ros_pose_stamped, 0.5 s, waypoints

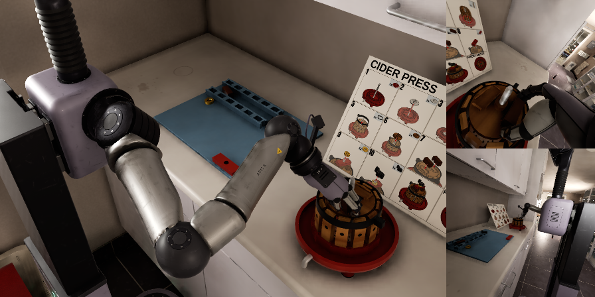R 362 -466 146, 36 1 -93, 0 -100 -1, 60, tips 12 3 104, 20 75 105, 6 76 105, -9 34 54. Base. Camera -233 -891 868, 46 63 -63, 78 -63 -7
pose: {position: {x: 0.3620, y: -0.4658, z: 0.1465}, orientation: {x: -0.984, y: 0.001, z: -0.181, w: 0.004}}
gripper: {position: 0.0600}
thumb: {thumb_x: 0.0120, thumb_y: 0.0028, thumb_z: 0.1043}
index: {index_x: 0.0203, index_y: 0.0748, index_z: 0.1052}
middle: {middle_x: 0.0056, middle_y: 0.0760, middle_z: 0.1050}
ring: {ring_x: -0.0087, ring_y: 0.0337, ring_z: 0.0536}
base: {forward: 0.0000, left: 0.0000, turn_left: 0.000}

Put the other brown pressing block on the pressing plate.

pose: {position: {x: 0.3714, y: -0.4364, z: 0.2076}, orientation: {x: -0.983, y: -0.068, z: -0.172, w: 0.014}}
gripper: {position: 0.0602}
thumb: {thumb_x: 0.0121, thumb_y: 0.0027, thumb_z: 0.1043}
index: {index_x: 0.0203, index_y: 0.0751, index_z: 0.1052}
middle: {middle_x: 0.0056, middle_y: 0.0757, middle_z: 0.1050}
ring: {ring_x: -0.0088, ring_y: 0.0342, ring_z: 0.0552}
base: {forward: 0.0001, left: -0.0002, turn_left: 0.000}
